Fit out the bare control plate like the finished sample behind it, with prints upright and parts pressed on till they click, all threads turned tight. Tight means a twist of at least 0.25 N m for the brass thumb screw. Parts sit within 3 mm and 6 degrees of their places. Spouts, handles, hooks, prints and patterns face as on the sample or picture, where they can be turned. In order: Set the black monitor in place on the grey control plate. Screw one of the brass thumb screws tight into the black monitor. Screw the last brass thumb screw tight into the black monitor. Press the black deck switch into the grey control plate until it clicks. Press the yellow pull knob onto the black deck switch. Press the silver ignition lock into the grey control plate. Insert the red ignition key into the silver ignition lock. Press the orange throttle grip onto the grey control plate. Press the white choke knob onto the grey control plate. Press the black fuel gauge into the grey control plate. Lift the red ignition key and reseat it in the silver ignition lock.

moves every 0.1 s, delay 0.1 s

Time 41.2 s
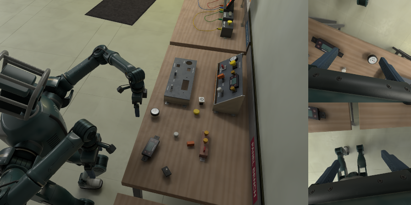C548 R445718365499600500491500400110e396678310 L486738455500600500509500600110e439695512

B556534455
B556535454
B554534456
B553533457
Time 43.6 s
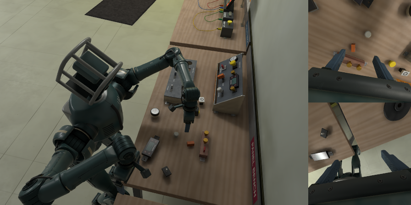C548 R471720344500600501461501408110e405690318 L535747430501600500493500600072e525694504

R472504465499500500500 L457519485500466501500e497489487
R479503473 L456519486500465501500
R486502482 L456519486500465500500
R493501491 L456520486500466500500
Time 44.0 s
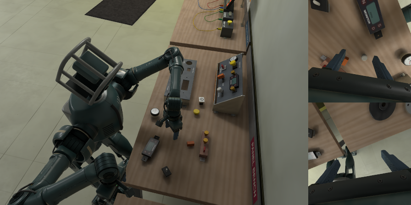C548 R461722332500600500461500408110e396700315 L516755424500600500445500584072e523689497

L457519486499466500500e493487474
L462517487499469500500e492487474
L467514489500474501500e492489475
L476511492500482501500
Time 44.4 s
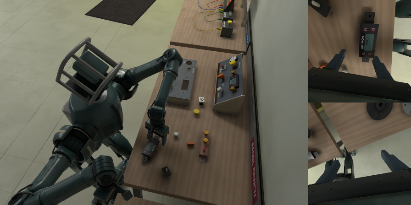C548 R461722332500600500461500408110e395700315 L499762418500600500414500552072e520684486

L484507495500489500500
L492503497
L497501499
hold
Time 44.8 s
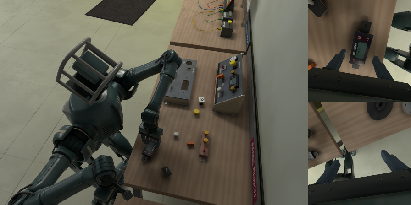C548 R461722332500600500461500408110e395700315 L495764417500600500410500543072e519683482

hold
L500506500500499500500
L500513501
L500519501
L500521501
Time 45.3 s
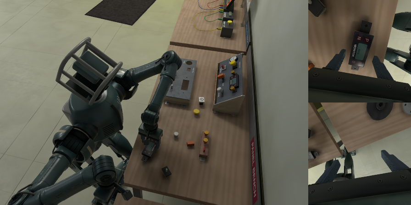C548 R461722332500600500461500408110e395700315 L495768417500600500409500542072e520684480

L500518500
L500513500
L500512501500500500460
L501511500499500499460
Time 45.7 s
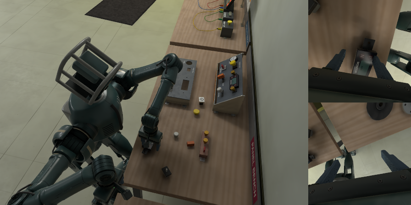C548 R460722332500600500461500408110e395700315 L494772417499600501409499542072e521686479

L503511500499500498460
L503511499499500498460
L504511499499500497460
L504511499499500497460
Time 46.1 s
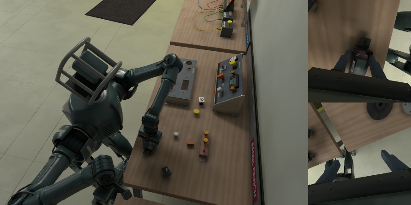C548 R460722332500600500461500408110e395700315 L494772417497600501410497542046e521687480

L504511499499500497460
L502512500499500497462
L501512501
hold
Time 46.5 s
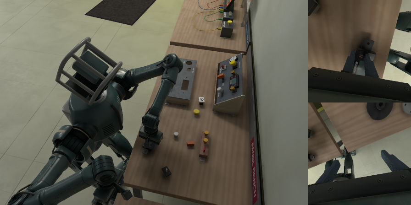C548 R461722332500600500461500408110e395700315 L495772417500600500409500542010e521686479

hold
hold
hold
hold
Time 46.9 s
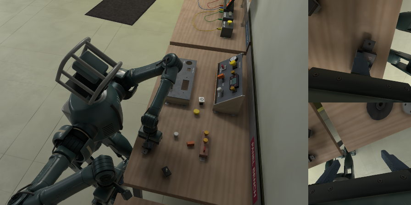C548 R460722332500600500461500408110e395700315 L494772417500600499409501542000e521686479

L501506502501500500540
L501500504501500500540
L501495509500501500540
L501490513500501500540
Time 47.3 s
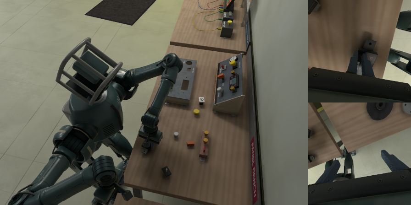C548 R461722332500600500461500408110e395700315 L495771418500600500410500543021e521686481

L501491516500502500540
L502496517500502500540
L502498517500502500533
L501498515500502500500e498497515
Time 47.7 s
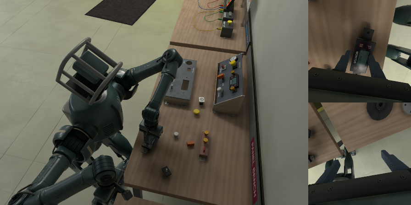C548 R461722332500600500461500408110e395700315 L495769426500600500411500545057e521685490

L500499509
L500500503
hold
hold
L499508501
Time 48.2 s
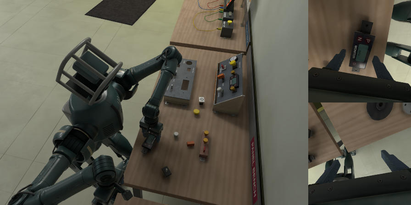C548 R461722332500600500461500408110e395700315 L495768428500600500411500546072e520684492

L498514501500499500500
L498516501
L499514500
L500508500
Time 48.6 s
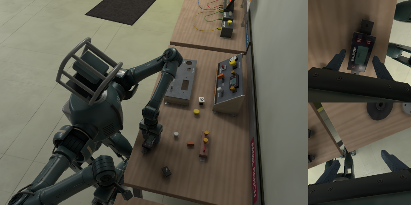C548 R461722332500600500461500408110e395700315 L495774428500600500411500545072e522686490

L500503500
hold
L500500500500500500460
L500500500500500500460
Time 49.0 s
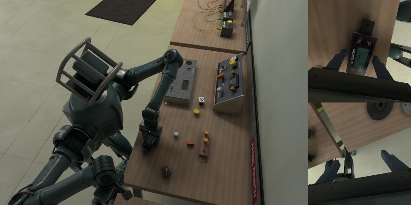C548 R461722332500600500461500408110e395700315 L495775428500600500411500545072e522686489

L500500500500500500460
L500500500500500500460
L500500500500500500460
L500500500500500500490
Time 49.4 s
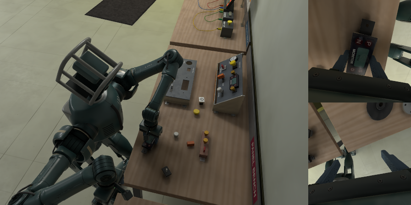C548 R461722332500600500461500408110e395700315 L495775428500600500411500545053e522686489

L500500500500500500490
L500500500500500500490
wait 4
L500492500500497500500
L501484500500492500500
L507476503500485500500
L515473508500479500500e491487523
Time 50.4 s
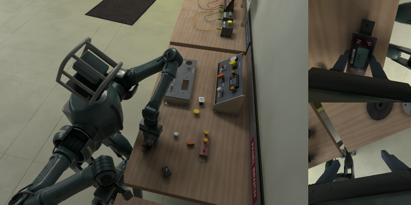C548 R461722332500600500461500408110e395700315 L495771429500600500407500538053e520684493

L527479515500471500500e491490530
L537487521500465500500
L540492526501463500500
L539494531501462499500
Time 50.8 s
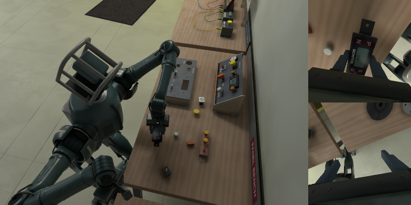C548 R461722332500600500461500408110e395700315 L508763436499600500400499493053e517682507

L534494535500462499500
L531494538500462499500e495520545
L528494541501462499500e495528545
L526495543501462500500e492530544
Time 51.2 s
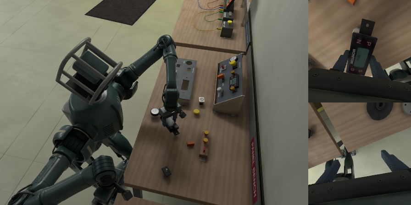C548 R461722332500600500461500408110e395700315 L522761451500600499420499440053e514690526

L524494543501462500500e488529542
L523494544501462499500e486530538
L523494545501462499500e483526534
L522494545500461499500e482526530
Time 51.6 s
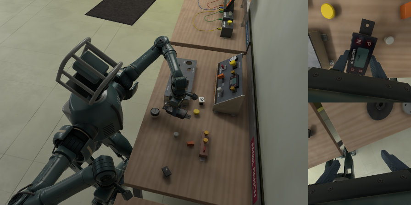C548 R461722332500600500461500408110e395700315 L532758470500600500466500406053e508702543

L519494546501462499500e482528527
L517494547501462500500e481526524
L515494548501462500500e480522521
L513494548501462499500
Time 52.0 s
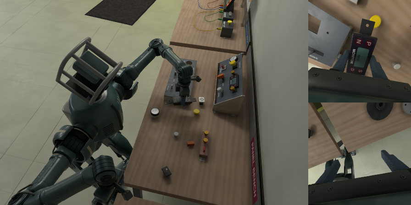C548 R461722332500600500461500408110e395700315 L540756490500600499523499403053e500714554

L511494548501461499500
L510494549501461500500
L509494549501463500500
L508496547501464499500
